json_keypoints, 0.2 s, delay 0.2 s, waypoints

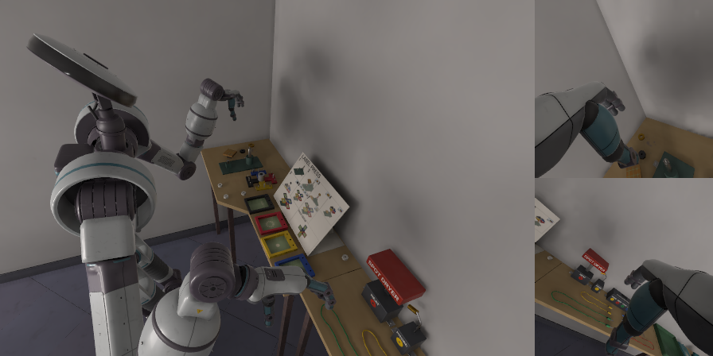R 395 -573 387, 27 -26 -93, 95 -10 30, 119, tips 21 -14 152, 30 130 154, 6 130 155. L 577 546 368, 31 13 -94, -57 -77 -29, 92, tips 21 -2 153, 30 -114 155, 6 -114 154. Base. Camera 200 -828 1019, 30 72 -62, 93 -36 3
{"right": {"points": [362.8, -541.7, 497.8, 329.3, -565.5, 365.4, 460.9, -580.1, 407.6], "thumb": [21.3, -13.6, 151.9], "index": [29.9, 129.6, 153.6], "middle": [5.7, 130.3, 154.5]}, "left": {"points": [539.6, 531.1, 481.4, 544.9, 503.2, 352.1, 608.2, 589.5, 384.4], "thumb": [21.3, -2.0, 153.2], "index": [29.8, -114.5, 154.7], "middle": [5.9, -113.9, 154.5]}, "base": [0.0, 0.0, 0.000]}

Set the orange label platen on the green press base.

{"right": {"points": [362.9, -543.8, 498.0, 330.1, -566.3, 365.2, 461.5, -581.4, 408.0], "thumb": [21.2, -13.5, 151.9], "index": [30.0, 129.5, 153.6], "middle": [5.7, 130.2, 154.5]}, "left": {"points": [498.5, 602.4, 410.1, 508.5, 568.9, 282.3, 569.4, 657.9, 312.9], "thumb": [20.6, -2.2, 153.6], "index": [29.7, -114.6, 154.3], "middle": [5.9, -113.6, 154.4]}, "base": [0.2, -0.4, 0.000]}
